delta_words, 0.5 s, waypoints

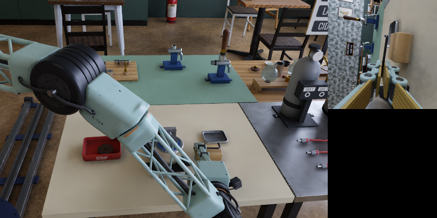R 152 668 773, -3 19 98, 0 98 -19, 3. Base. Camera 1484, 3 55 83, 100 -5 0

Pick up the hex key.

R right 14 up 38 away 3 tipnear 4 cw 22 tipleft 5 close 3 B500500500
